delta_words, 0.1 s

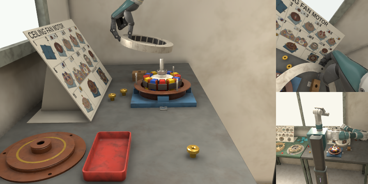R -60 136 994, 7 100 -3, -97 7 22, 20, tips 16 26 125, 23 61 125, 9 62 125, -10 43 56, -22 42 51. Base. Camera 332, -1 34 94, 100 4 0

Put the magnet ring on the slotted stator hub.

R right 14 up 9 near 35 ccw 3 tipright 1 close 15t506545477i498484494m497479490r500499500l500500500 B500500500
